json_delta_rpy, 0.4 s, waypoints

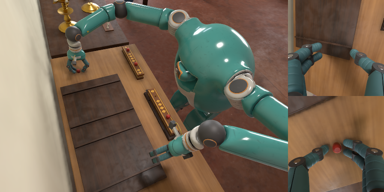R 605 -348 18, 7 -1 -100, 95 -30 7, 29, tips 0 -24 145, 12 23 147, -12 23 146. L 428 295 149, 35 -22 -91, -94 -8 -34, 58, tips 0 38 145, 12 -37 146, -12 -37 146. Base. Camera 644 445 793, -33 -51 -80, -91 41 11

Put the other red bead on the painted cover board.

{"right": {"position": {"x": 0.6, "y": 0.1, "z": -0.3}, "grip": 0.16, "thumb": {"thumb_x": 0.0, "thumb_y": 5.1, "thumb_z": 0.3}, "index": {"index_x": 0.0, "index_y": -4.5, "index_z": 0.0}, "middle": {"middle_x": 0.0, "middle_y": -4.0, "middle_z": 0.0}}, "left": {"position": {"x": 0.3, "y": 0.1, "z": -0.3}, "grip": 0.47, "thumb": {"thumb_x": 0.0, "thumb_y": 0.2, "thumb_z": 0.0}, "index": {"index_x": 0.0, "index_y": 0.4, "index_z": 0.0}, "middle": {"middle_x": 0.0, "middle_y": -0.4, "middle_z": 0.0}}}
